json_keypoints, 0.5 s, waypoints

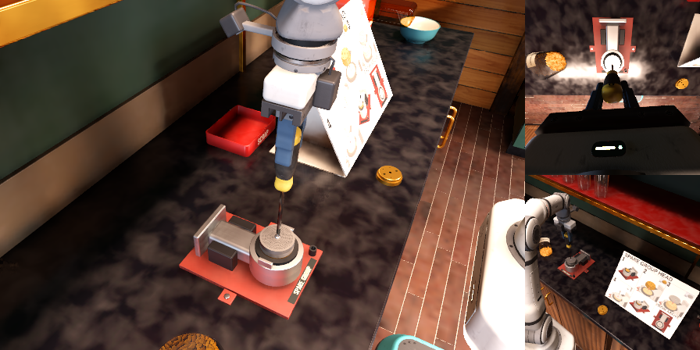R 480 244 1191, 5 0 -100, 10 -100 0, 31. Base. Camera 319 640 1506, 34 -68 -65, -88 -47 2
{"arm": {"points": [474.2, 243.3, 1311.3, 477.3, 269.1, 1191.4, 482.2, 218.1, 1191.4]}, "base": [0.0, 0.0, 0.000]}

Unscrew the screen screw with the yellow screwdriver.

{"arm": {"points": [477.2, 250.0, 1311.2, 490.0, 251.8, 1191.5, 472.4, 241.8, 1191.2]}, "base": [-0.2, 0.0, 0.000]}
